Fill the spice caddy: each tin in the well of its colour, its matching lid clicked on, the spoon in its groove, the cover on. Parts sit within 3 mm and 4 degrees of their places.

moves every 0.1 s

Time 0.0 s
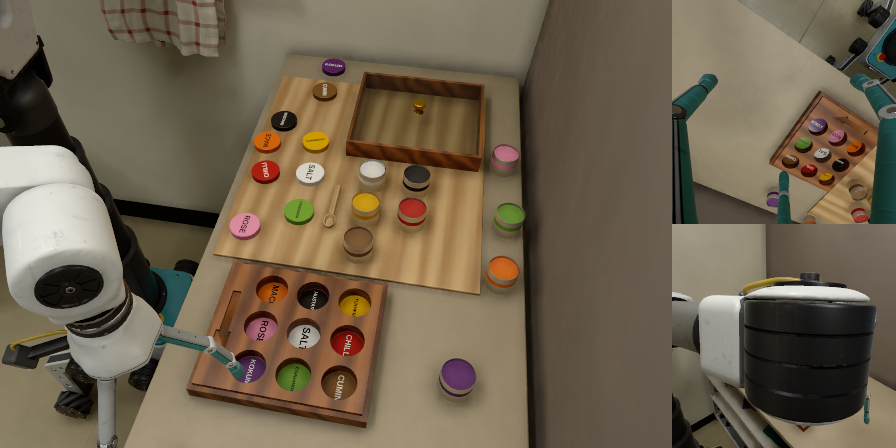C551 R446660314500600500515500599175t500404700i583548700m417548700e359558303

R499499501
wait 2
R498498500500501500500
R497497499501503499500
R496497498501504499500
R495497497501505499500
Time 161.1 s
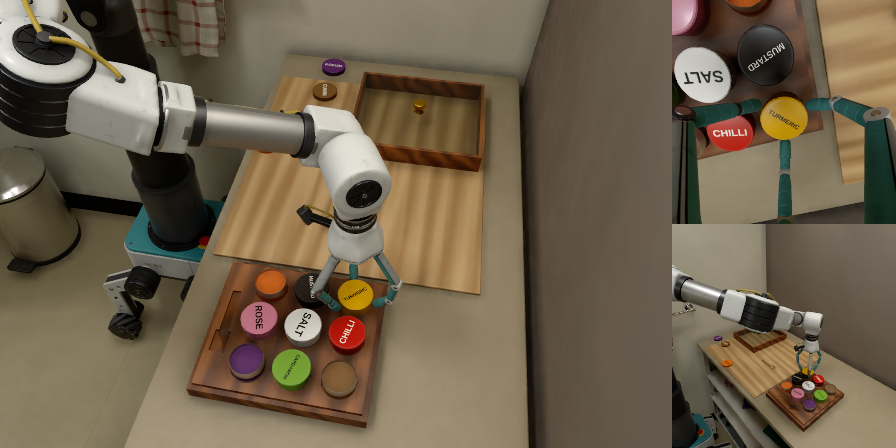C551 R506702376502600501583497556061t500462697i533519698m470519698e419591377

R495476510t500497502i503501501e494487494
R488477527500501500500t500497502i502501501m496501501
R480485544500502500500
R474494558500503500500
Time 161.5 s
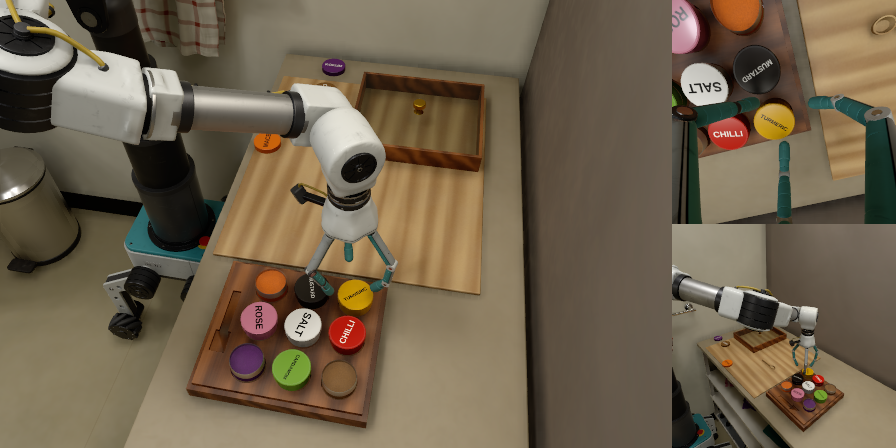C551 R503695383503600501583497555069t500459699i536520699m465521699e416588374

R473497563500504500500
R472499565500504501500
R472499564500504501500
R472500564500504501500m499500500
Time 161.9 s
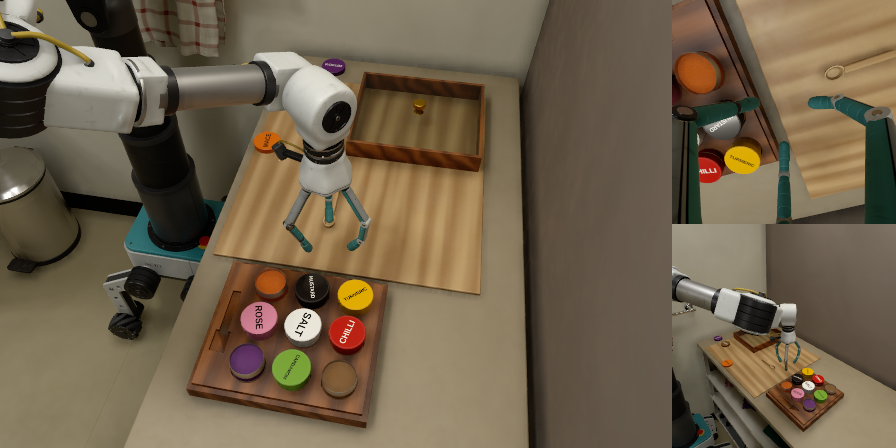C551 R495695402502600500585498552069t500459699i536520699m465521699e412589373

R472499564501505501500e502505502
R472499564501505501500e506506504
R472499564501505501500e509509506
R472500565500505500500e512511508
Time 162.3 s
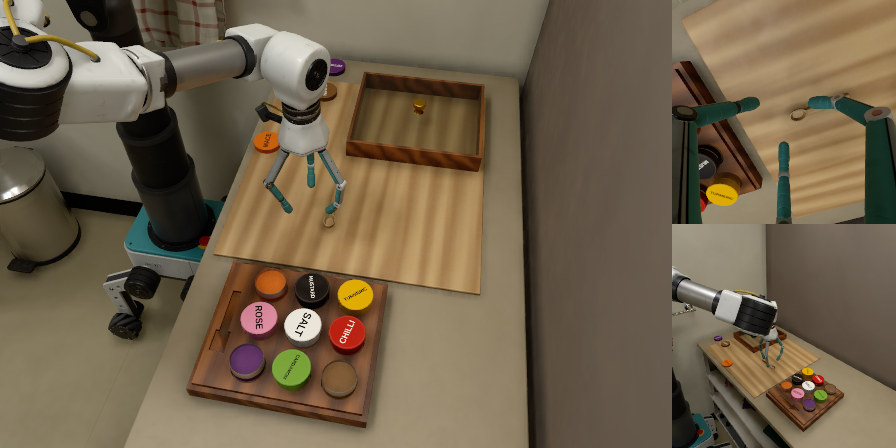C551 R484695426502600500589499546070t500459699i536520699m464521699e414591375

R472499564500505500500
R472499564500505500500
R472499564500505501500
R473500564500505501500
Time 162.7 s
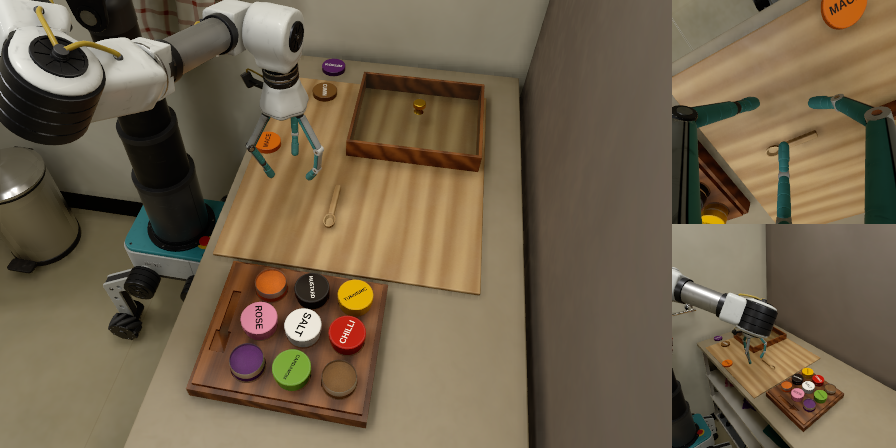C551 R475695448501600500591499541070t500459699i536520699m464521699e420597379

R473501564500504501500
R473504563500504501500e526523524
R473507561500504500500e525525527
R476512555500503500500e522526527
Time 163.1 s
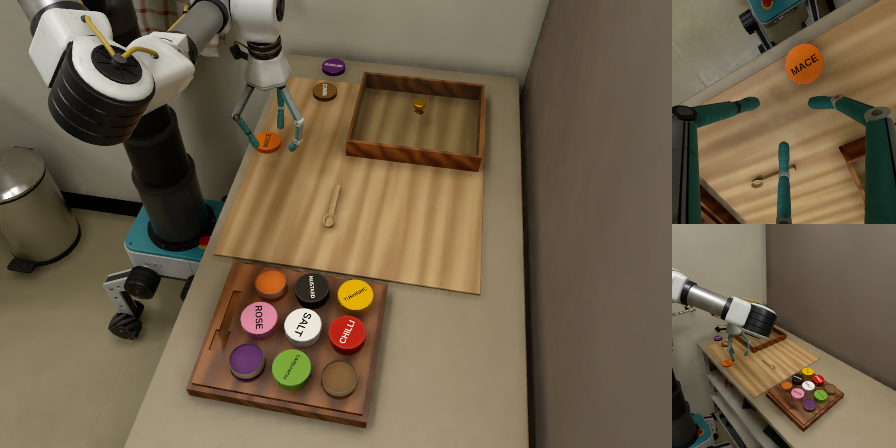C551 R465696469501600499593500536070t500459699i536520699m464521699e430605388

R479516547501503500500e516526525
R485521532
R491523519
R496517509500501500500
